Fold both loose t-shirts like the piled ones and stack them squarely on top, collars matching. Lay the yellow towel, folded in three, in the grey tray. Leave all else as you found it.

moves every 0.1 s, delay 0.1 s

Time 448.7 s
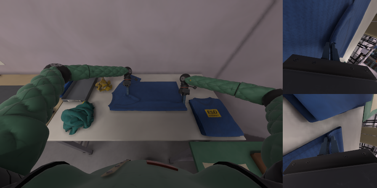C550 R594679370498577436499436423010e661590306 L467678398499577436499436423005e383583352 E500549

hold
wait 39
R499498499500500500510 L499499499500500500510
hold
hold
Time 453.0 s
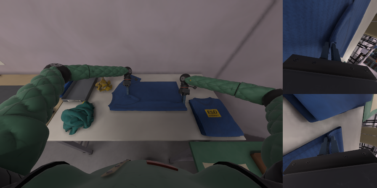C550 R594679370498576436499436424020e661590306 L467678398499577436499436423010e383583352 E500549

hold
hold
hold
hold
hold
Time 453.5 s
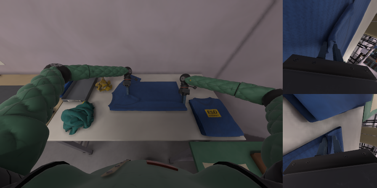C550 R594679370498576436499436424020e661590306 L467678398499577436499436423020e383583352 E500549

R500499499500500499510 L499499499500500500510
hold
R499498499500500500500
hold
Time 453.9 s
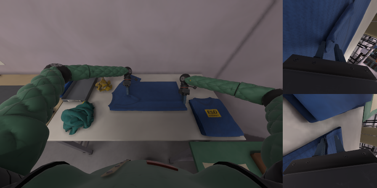C550 R594679370499576435499435424030e661590307 L467679398499577436499436423030e383583352 E500549

R499495503 L499495502
R499490509 L499489509
R499485515 L499484514
R499483516 L500483516
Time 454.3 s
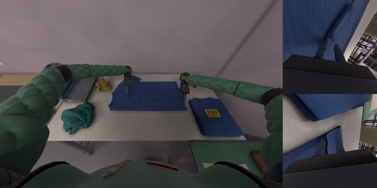C550 R594676373498576436499435424030e660589308 L466675401499577436499436423030e384582353 E500549

R500482516 L500483516
R499482516 L499482516
R499486512 L498486512
hold
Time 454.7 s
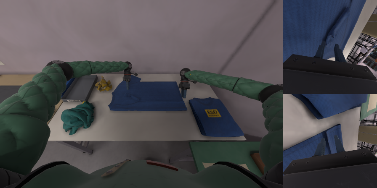C550 R594670380498576435499435424030e658588311 L467669408499577436499436423030e387579354 E500549

R499497500
hold
hold
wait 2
L499498498e511503504
